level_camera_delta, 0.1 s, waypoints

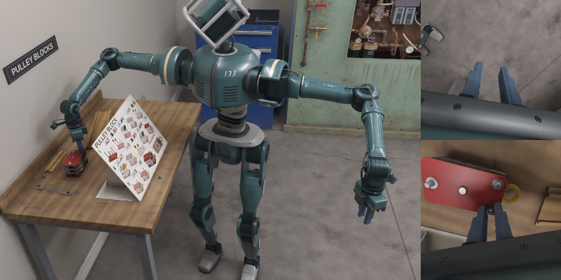R -614 954 1384, 0 100 0, -38 0 92, 13. L 484 941 911, 0 100 0, 21 0 -98, 26. Base. Camera 1042, -2 56 83, 100 4 0

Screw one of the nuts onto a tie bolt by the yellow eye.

R500501500500501500496 L499500500500500500500 B500500500
